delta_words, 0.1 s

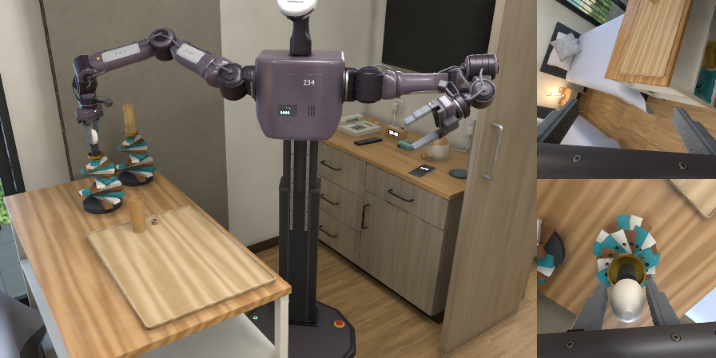R -660 665 1858, 0 100 0, -22 0 -98, 44. L 394 478 1362, -86 50 -10, 39 77 51, 110. Base. Camera 951, 0 41 91, 100 0 0

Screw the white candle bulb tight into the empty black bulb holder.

R right 0 ccw 26 L right 0 tipaway 0 B500500500
